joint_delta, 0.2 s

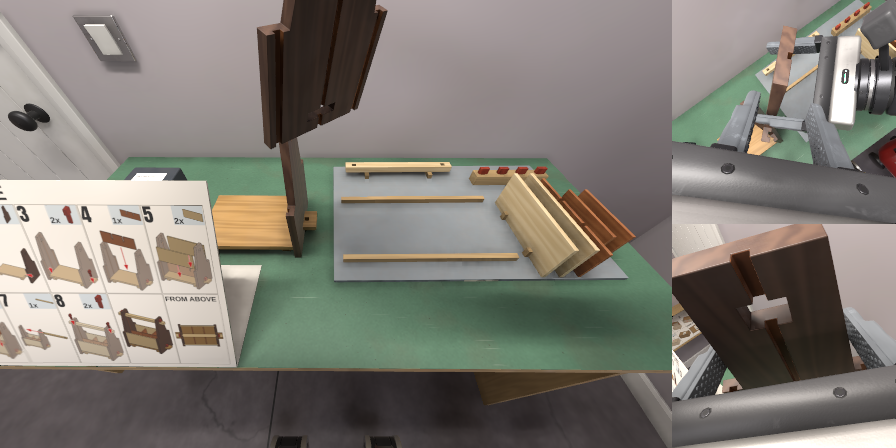R joints 102 43 -67 124 -122 51 54, 450 0 466, 70 70 -18, 71 -71 -1, 103. L joints 147 25 -84 91 -67 85 24, 375 11 556, 62 -32 -72, -68 -67 -29, 44. Torso joints 468. Base. Head 0 49. Camera 118 0 458, 66 0 -75, 0 -100 0

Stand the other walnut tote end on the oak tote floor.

R500500501501498500501491 L484500489510479478508500 B500500500
